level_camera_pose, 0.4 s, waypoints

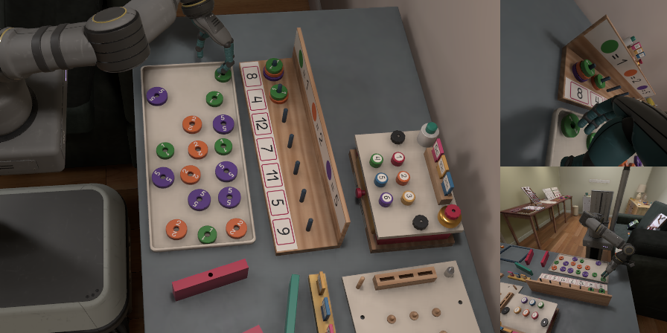R -10 1184 960, -19 97 -17, 84 7 -54, 42, tips 12 12 105, 18 67 106, 3 67 105. Base. Camera 1226, 5 86 51, 100 -6 0
R497796490481597483584507446042t500500500i500500500m500500500 B500500500

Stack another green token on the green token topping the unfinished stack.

R497800489481597483584507446042
